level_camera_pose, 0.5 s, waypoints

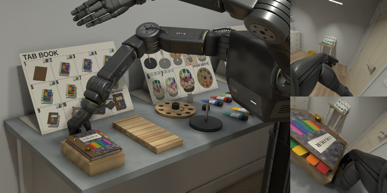R -191 634 1226, 7 99 -8, -76 0 -65, 4, tips 15 26 90, 15 50 92, 6 36 57, -8 34 52, -18 33 47. L -135 153 988, -78 53 32, 38 0 93, 81, tips 13 10 103, 18 -89 104, 3 -90 105, -11 -90 102, -24 -88 86. Base. Camera 643, 2 35 94, 100 -4 0
R452658556507599492424500435004t500500500i500500500m500500500r500500500l500500500 L466538497422553532538500593081t500500500i500500500m500500500r500500500l500500500 B500500500

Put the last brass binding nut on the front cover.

R452641555507599492423500436000t501510495i502490495m500501496r500500497l500500497 L466538497421553532538500593081
